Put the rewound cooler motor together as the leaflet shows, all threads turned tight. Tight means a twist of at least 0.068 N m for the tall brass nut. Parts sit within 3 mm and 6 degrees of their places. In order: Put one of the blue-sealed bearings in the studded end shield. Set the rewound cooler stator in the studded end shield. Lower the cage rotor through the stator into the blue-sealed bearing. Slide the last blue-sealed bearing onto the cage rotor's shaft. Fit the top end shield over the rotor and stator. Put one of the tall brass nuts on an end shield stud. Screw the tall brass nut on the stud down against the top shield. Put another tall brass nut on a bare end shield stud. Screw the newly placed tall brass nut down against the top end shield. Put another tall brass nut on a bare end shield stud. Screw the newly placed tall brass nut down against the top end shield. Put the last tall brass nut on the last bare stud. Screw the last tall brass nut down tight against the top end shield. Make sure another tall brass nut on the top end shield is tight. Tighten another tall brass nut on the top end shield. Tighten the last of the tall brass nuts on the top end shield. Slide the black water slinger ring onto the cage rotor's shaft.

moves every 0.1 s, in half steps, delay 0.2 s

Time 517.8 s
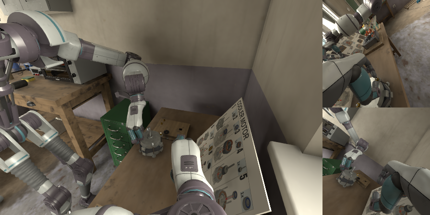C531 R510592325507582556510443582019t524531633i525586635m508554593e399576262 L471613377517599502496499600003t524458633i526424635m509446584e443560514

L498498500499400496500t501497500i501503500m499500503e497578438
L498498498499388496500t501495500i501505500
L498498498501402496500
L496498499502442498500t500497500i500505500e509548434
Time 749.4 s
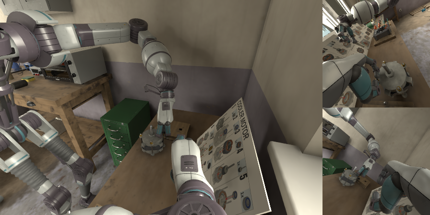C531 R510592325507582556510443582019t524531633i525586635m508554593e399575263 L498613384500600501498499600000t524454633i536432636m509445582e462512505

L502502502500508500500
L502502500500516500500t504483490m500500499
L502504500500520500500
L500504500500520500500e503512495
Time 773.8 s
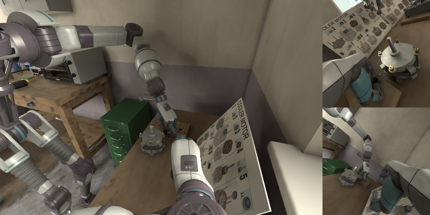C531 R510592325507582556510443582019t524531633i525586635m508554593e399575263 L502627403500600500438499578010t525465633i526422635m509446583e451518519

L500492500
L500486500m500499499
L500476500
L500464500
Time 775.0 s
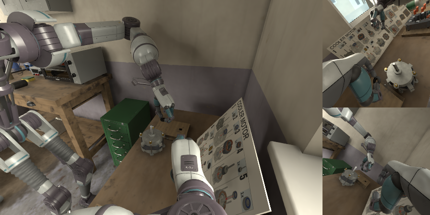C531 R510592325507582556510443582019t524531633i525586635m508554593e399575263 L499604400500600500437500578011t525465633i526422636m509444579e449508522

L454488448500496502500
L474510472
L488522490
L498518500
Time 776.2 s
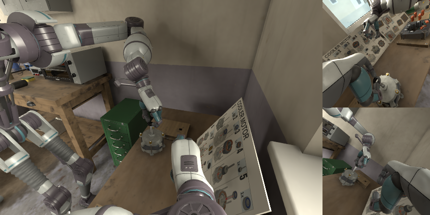C531 R510592325507582556510443582019t524531633i525586635m508554593e399575262 L484598384499600500434499575011t525465633i526422636m509444579e456509514

L500512500497500496500
L500512500t499494498e500502500
L500512500
L500512500
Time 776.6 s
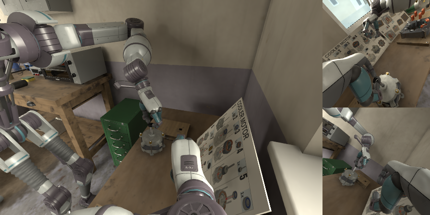C531 R510592325507582556510443582019t524531633i525586635m508554593e399575262 L485600384502600500434501575011t525465633i526422636m509444579e455511514

L498514500
L500512500
L500510500
L500510500
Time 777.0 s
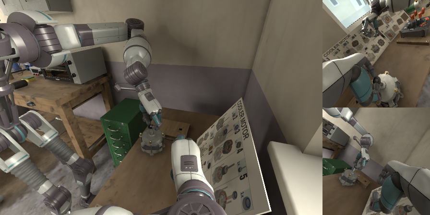C531 R510592325507582556510443582019t524531633i525586635m508554593e399575262 L484603385502600499434502575011t524465634i526422635m509444579e455511514

L500512500
L500514500
L500514500
L500512500
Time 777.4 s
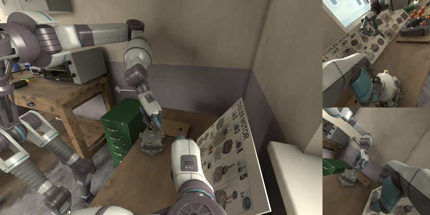C531 R510592325507582556510443582019t524531633i525586635m508554593e399575262 L485605385502600499434502575011t524465634i526422635m509444579e456513514

L502510500
L500512500
L500512500
L500512500
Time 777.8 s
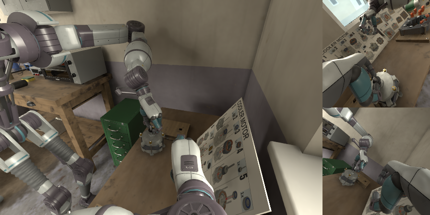C531 R510592325507582556510443582019t524531633i525586635m508554593e399575262 L485608385502600499434502575011t524465634i526422635m509444579e456514513

L500512500
L500512500
L500512500
L500510500
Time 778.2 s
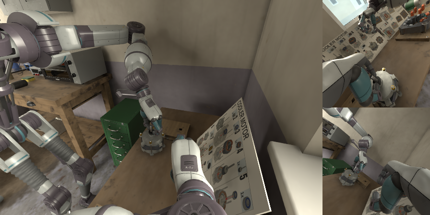C531 R510592325507582556510443582019t524531633i525586635m508554593e399575262 L485610385502600499434502575011t524465634i526422635m509444579e456516513

hold
L500500500
hold
hold
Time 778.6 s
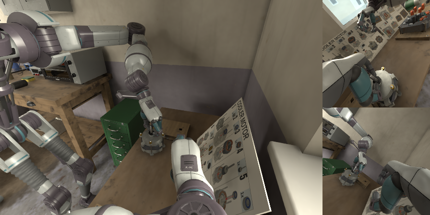C531 R510592325507582556510443582019t524531633i525586635m508554593e399575262 L485612384502600499434502575011t523465634i526422635m509444579e456517513

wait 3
Lt501495498i501505498
Lt500498499i500502499
Lt500501500i500499500
hold
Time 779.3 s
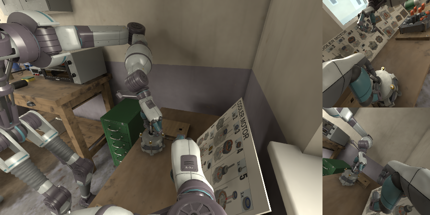C531 R510592325507582556510443582019t524531633i525586635m508554593e399575262 L485612384502600499434502575011t524465634i526422635m509444579e456517513

Lt500502500i500499500
Lt500503500i499495500m500501505
Lt500505500i499493500m500502509
Lt500503500m500502509
Lt501501500m500500507
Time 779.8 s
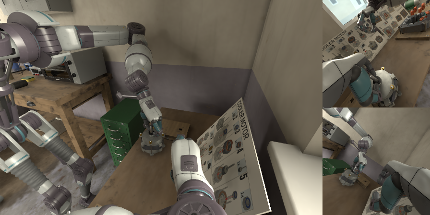C531 R510592325507582556510443582019t524531633i525586635m508554593e399575262 L485612384502600499434502575013t524467634i526421635m509444579e456517513

Lm500499505
L500498500t500499500
L500484500
L500466502t500501500i500499500
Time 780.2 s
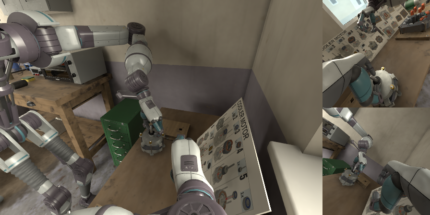C531 R510592325507582556510443582019t524531633i525586635m508554593e399575262 L485612384502600499434502575019t524470634i525415635m509446591e456517513

L496446511t500504500i499495500m500500501
L491436524t500508502i499492502
L483436547t497510508i498491507e455464553
L475442566502500502500t496510513i498491511
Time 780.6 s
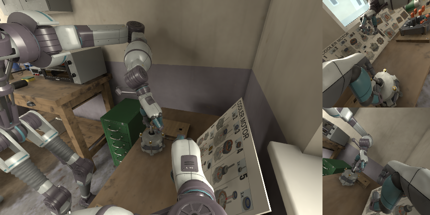C531 R510592325507582556510443582019t524531633i525586635m508554593e399575262 L485607385502600499434502575020t524470634i525414635m509445592e455514515

L471446577t498510515i497491515
L471450577501500504500i498494510
L473456567
L478464556t500503502
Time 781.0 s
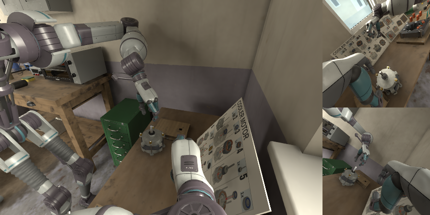C531 R510592325507582556510443582019t524531633i525586635m508554593e399575262 L481595395502600500434502575039t521482645i523401646m509446593e443508527

L484474541502500502500t500501500
L490482528
L494490515t500499500
hold
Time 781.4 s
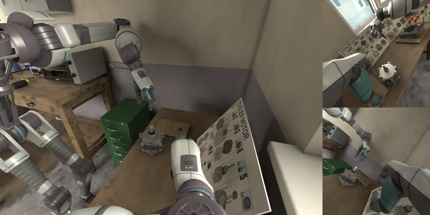C531 R510592325507582556510443582019t524531633i525586635m508554593e399575262 L475586408501600499434501575047t521488653i521397653m509446593e429508539

hold
hold
Lt499500500
hold
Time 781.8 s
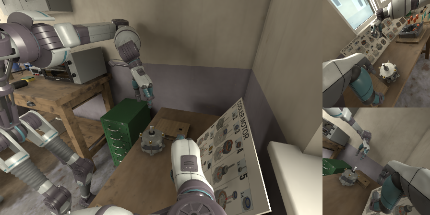C531 R510592325507582556510443582019t524531633i525586635m508554593e399575262 L474584411500600500434500575046t521488652i521397653m509446593e427509540

hold
hold
hold
hold
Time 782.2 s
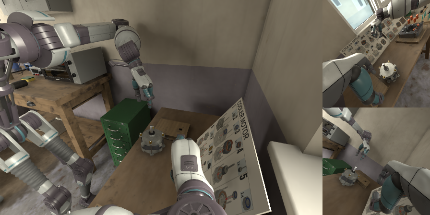C531 R510592325507582556510443582019t524531633i525586635m508554593e399575262 L474584411500600500434500575046t520487652i521397653m509446593e427509540

hold
hold
hold
hold
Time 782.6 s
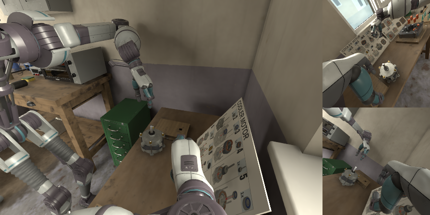C531 R510592325507582556510443582019t524531633i525586635m508554593e399575262 L474584411500600500434500575046t520487652i521397653m509446593e427509540

done
